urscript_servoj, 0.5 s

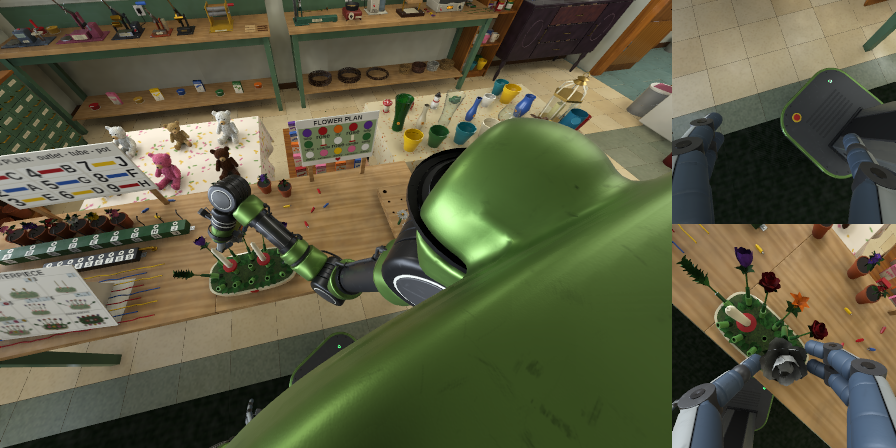R joints -16 19 108 32 -110 94, 583 -52 1170, 35 -6 -93, 34 -92 19, 46, tips 0 -31 145, 12 31 147, -12 32 146. L joints 67 -13 54 1 -87 -40, 159 231 706, 30 -34 -89, -78 -62 -3, 126, tips 0 75 145, 12 -74 147, -12 -74 147. Torso joints 816. Base. Head -42 57. Camera 100 -60 1811, 39 -35 -85, -67 -75 0
servoj([-0.2871, 0.3339, 1.8894, 0.5597, -1.9225, 1.6395]) # right
rq_move(163) # right
set_thumb([0.000, -0.031, 0.145]) # right
set_index([0.012, 0.031, 0.147]) # right
set_middle([-0.012, 0.032, 0.146]) # right
servoj([1.1687, -0.2239, 0.9390, 0.0158, -1.5157, -0.6948]) # left
rq_move(0) # left
set_thumb([0.000, 0.075, 0.145]) # left
set_index([0.012, -0.074, 0.147]) # left
set_middle([-0.012, -0.074, 0.147]) # left
set_torso([0.816])
set_base([0.000, 0.000, 0.0000])
set_head([-0.7288, 0.9997])

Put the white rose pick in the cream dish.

servoj([-0.2707, 0.5155, 1.3550, 0.6995, -1.9041, 1.6461]) # right
rq_move(193) # right
set_thumb([0.000, -0.023, 0.143]) # right
set_index([0.012, 0.024, 0.146]) # right
set_middle([-0.012, 0.024, 0.145]) # right
servoj([1.1708, -0.2249, 0.9402, 0.0146, -1.5155, -0.6964]) # left
set_base([0.000, 0.000, -0.0002])
